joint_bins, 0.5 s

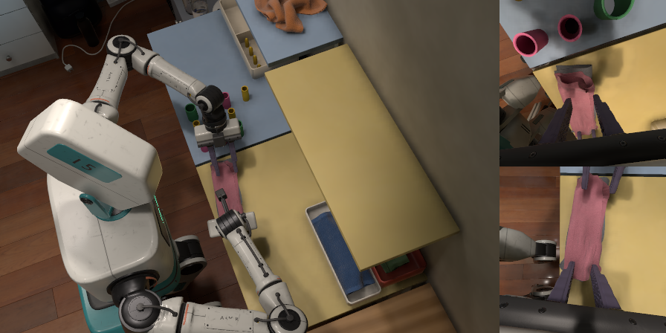R joints 79 28 -102 125 64 -61 22, 313 22 19, 6 37 -93, 98 -17 0, 34. L joints 69 67 -81 123 -86 71 -48, 351 188 54, -6 -37 -93, 99 -17 0, 44. Torso joints 303. Base. Camera 267 -600 1515, 9 46 -88, 93 -35 -9

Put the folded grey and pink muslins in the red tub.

128 128 128 128 128 128 128 67 133 135 134 127 139 136 120 88 128 128 128 128
